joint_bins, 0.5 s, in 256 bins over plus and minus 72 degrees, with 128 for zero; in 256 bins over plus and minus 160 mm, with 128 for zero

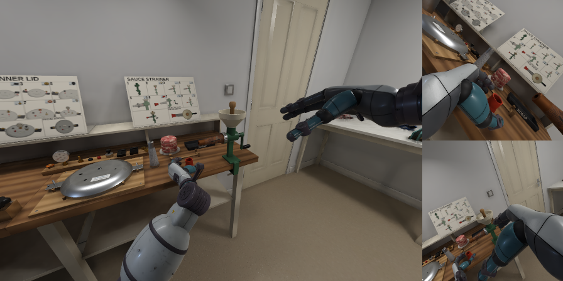R joints 76 58 3 140 67 -81 91, 606 -232 1169, 40 73 -55, 91 -38 16, 119, tips 21 -13 152, 30 130 154, 6 130 155. L joints 65 13 -36 112 -38 -77 130, 862 67 896, 93 -30 -22, -32 -95 -7, 76, tips 22 -10 154, 30 -106 155, 6 -106 155. Torso joints 281. Base. Head -4 23. Camera 270 -6 1266, 92 -6 -39, -7 -100 0

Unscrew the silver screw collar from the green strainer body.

128 128 128 128 128 128 128 255 128 128 128 128 128 128 128 128 128 127 132 127 137 129 125 123 162 128 128 128 128 128 128 128 128 128 128 128 128 128 128 128
